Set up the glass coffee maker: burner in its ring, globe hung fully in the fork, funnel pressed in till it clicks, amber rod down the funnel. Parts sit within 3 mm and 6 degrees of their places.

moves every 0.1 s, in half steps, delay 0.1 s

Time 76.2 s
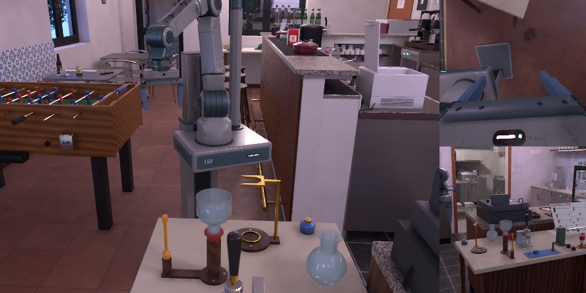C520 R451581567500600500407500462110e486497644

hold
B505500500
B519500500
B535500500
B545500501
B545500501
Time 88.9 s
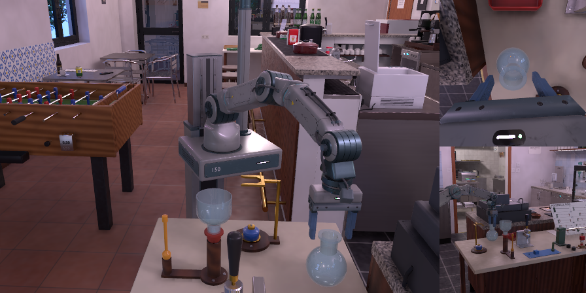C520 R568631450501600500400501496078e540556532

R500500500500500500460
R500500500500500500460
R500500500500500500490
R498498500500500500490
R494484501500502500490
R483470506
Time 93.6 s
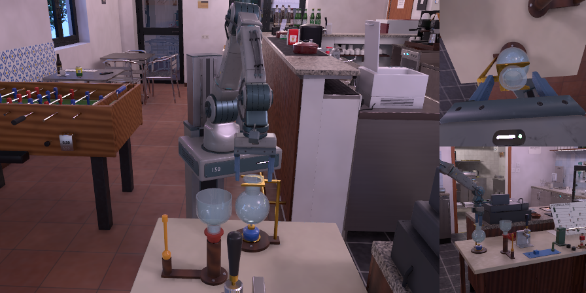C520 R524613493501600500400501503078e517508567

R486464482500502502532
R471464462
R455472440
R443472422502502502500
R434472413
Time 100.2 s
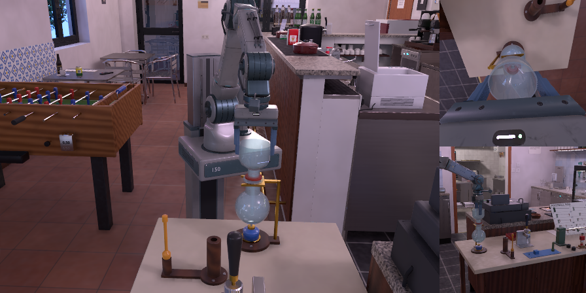C520 R524594493501600500400501506083e514504575

R500528500
R500530500
R500528500
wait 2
R500512500
R500498500
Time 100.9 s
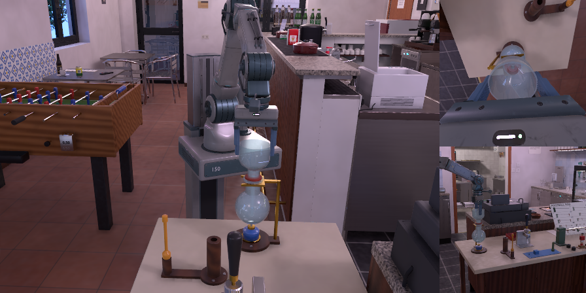C520 R524594493501600499400501505083e515504575

R500496500
hold
hold
R500496500500500500527
hold
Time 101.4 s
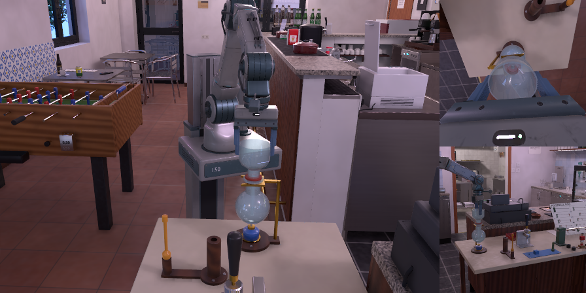C520 R524594493501600500400501506083e514504575

hold
hold
R500490500
R500470500
R496454498
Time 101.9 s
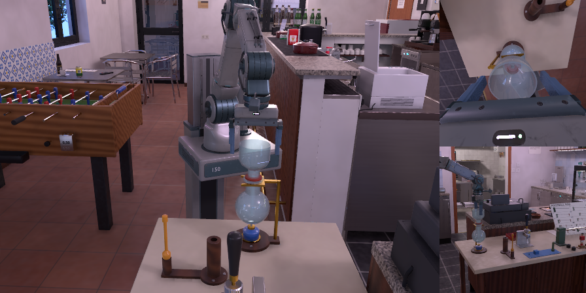C520 R524593493501600500400501506110e514504575

R493452493
R480458481
R462468465500502498500
R442480448
R427492436
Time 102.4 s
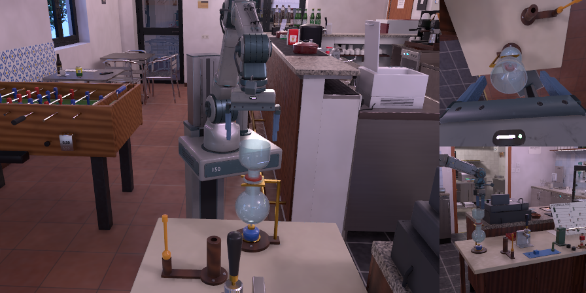C520 R520582489501600500400501506110e513504575

R422508434
R419526437
R420542444
R424554448
R425562452498500502460
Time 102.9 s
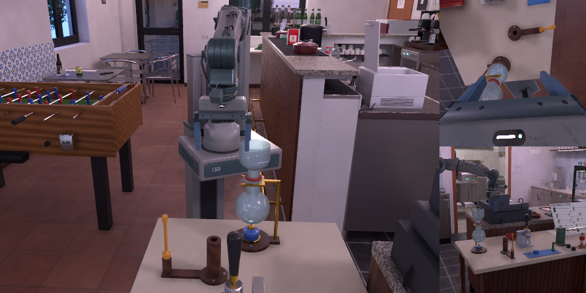C520 R501586473502600500400502506110e509512559

R427566456500500502460
R429566459500500502460
R429568459500500502460
R429568459
R430566461500498502500
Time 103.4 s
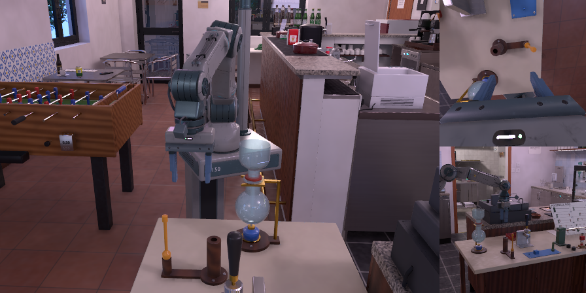C520 R482602461501600500400501506058e501524545

R440556466
R455542476
R473526487
R489510495
R498502498
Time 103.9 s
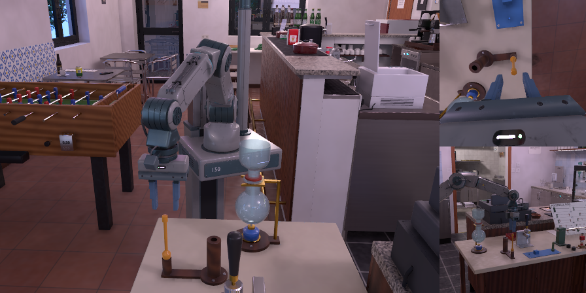C520 R468615454500600500400500505040e494535535

hold
hold
R500516502e506504497
R500534502498498500500e507508495
R500544502
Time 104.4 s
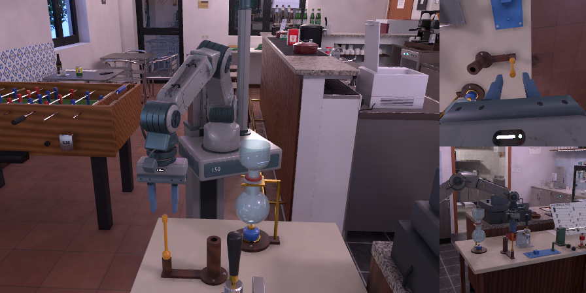C520 R468618454500600500400500505040e494536535

R500538500
R500524500
hold
hold
R500498500500500500460
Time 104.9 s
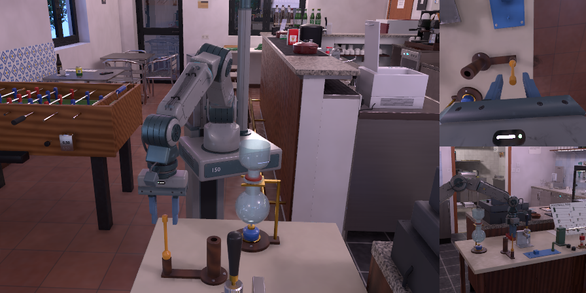C520 R468625454500600499400500505040e494538533

hold
hold
hold
R500496500
R500476502
R500450502
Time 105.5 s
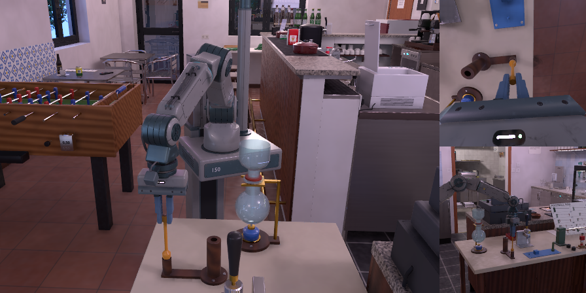C520 R468624453500600499400500505012e494538533

R500420502
R502404502
R513398508
R526404517
R543408530500502500500
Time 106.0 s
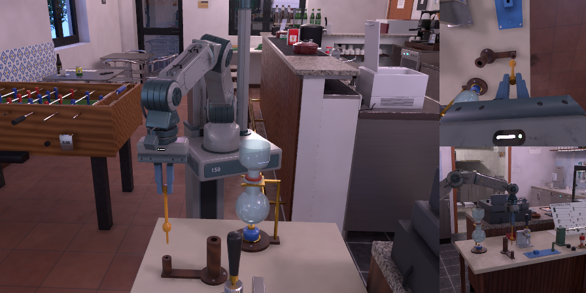C520 R469602455500600499400500504012e495532538

R554410537
R561412542
R563414544
R563414544
R563414544
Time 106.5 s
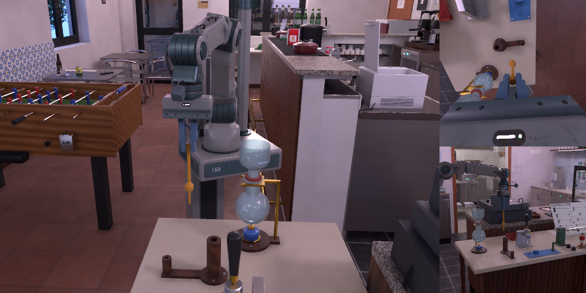C520 R484579465500600499400500505012e501519550

R561414544
R559414544
R561414546
R564420549
R572430551
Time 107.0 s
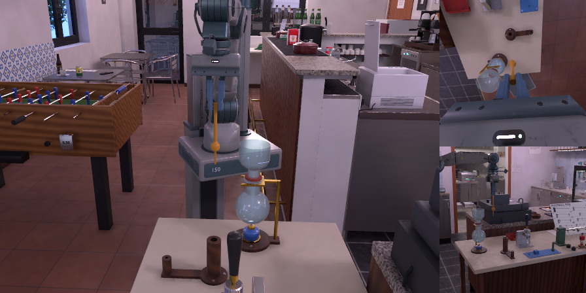C520 R500557476500600499400500505012e507510563

R578440554
R580462554
R578482552
R565500543
R549506530
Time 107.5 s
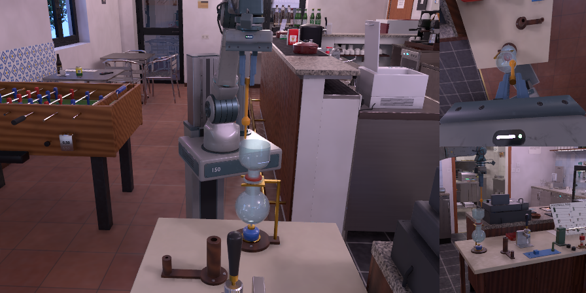C520 R520546490500600499400500505012e511504576

R524508515
hold
hold
hold
hold
R500518498
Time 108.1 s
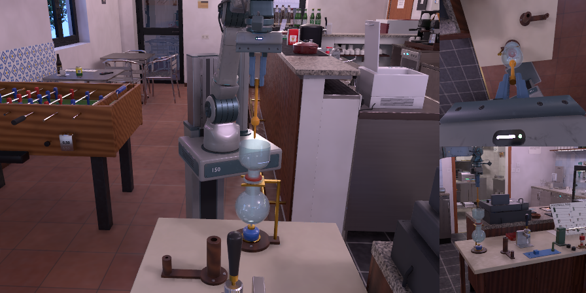C520 R524547493500600499400500505012e512502580

R502540498
R502566496
R502580498502498500500
R502586498
R500584498500500500500
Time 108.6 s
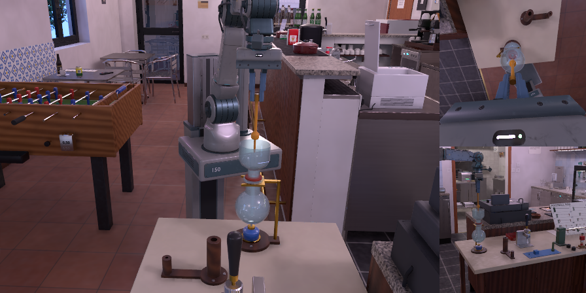C520 R524559493500600500400500505012e512502580

R500568500
R500552502
R500540500
R500538500
R500536500
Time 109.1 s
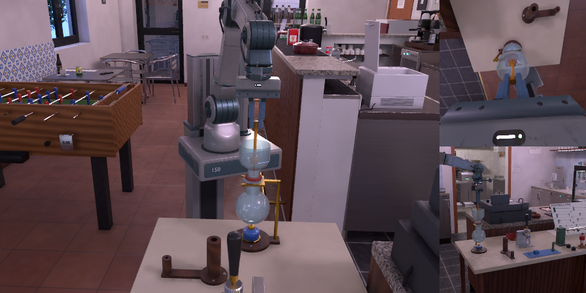C520 R525576493500600500400500505012e513503579

R500532500
R500524500
R500516500
R500508500
hold
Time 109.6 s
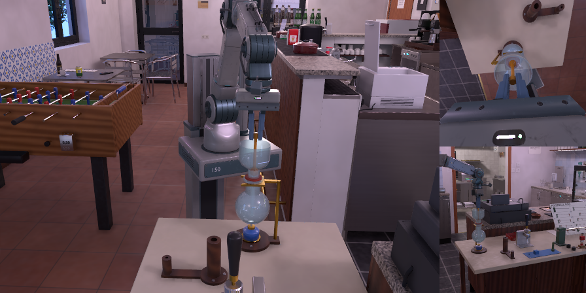C520 R525583493500600500400500505012e513503578

hold
R498500500500500500528
hold
hold
R500500502
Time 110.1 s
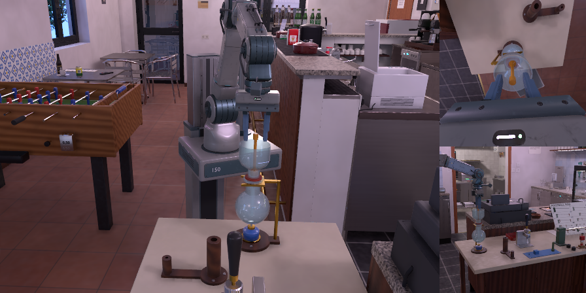C520 R525584492500600500400500505040e513503577

R500498502
R500480500
R500460500500500500540
R501436504500500500540
R500424514500500500540
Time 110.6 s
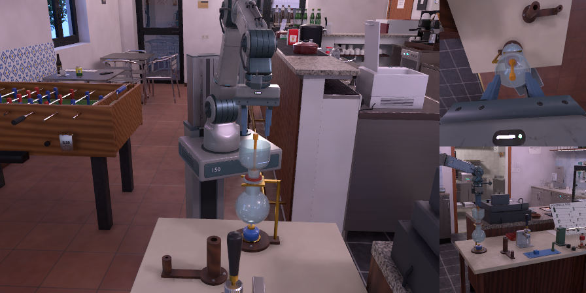C520 R525579493500600500400500505064e513503578

R502428533500500500531
R502440551
R503454571
R504466581
R503478571
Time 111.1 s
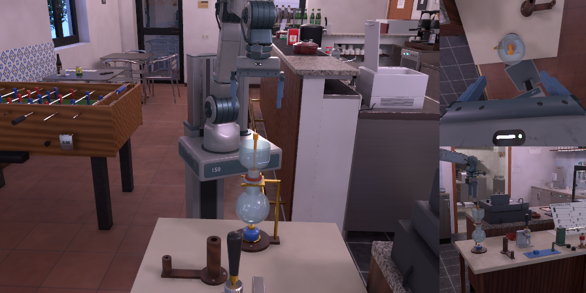C520 R525563505500600500400500505110e509499590

R504486551
R503494525
hold
hold
hold
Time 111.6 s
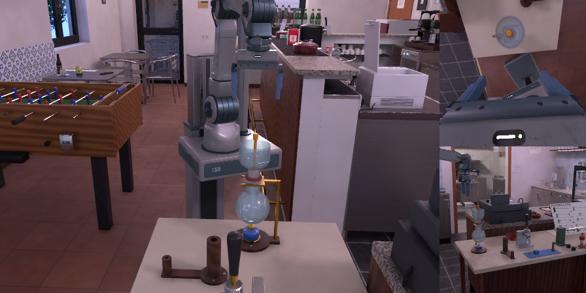C520 R526560514500600500400500505110e505497600

hold
hold
hold
hold
hold
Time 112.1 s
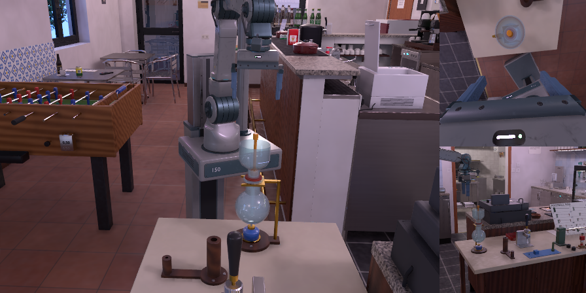C520 R526560514500600500400500505110e505497600

hold
hold
hold
hold
hold
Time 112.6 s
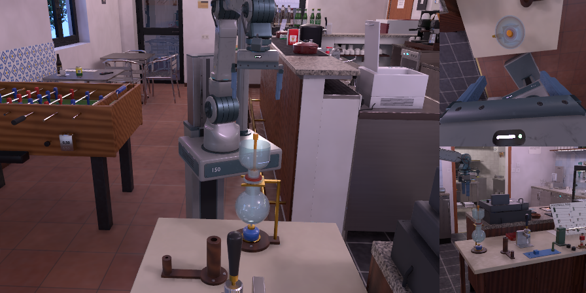C520 R526560514500600500400500505110e505497600

done
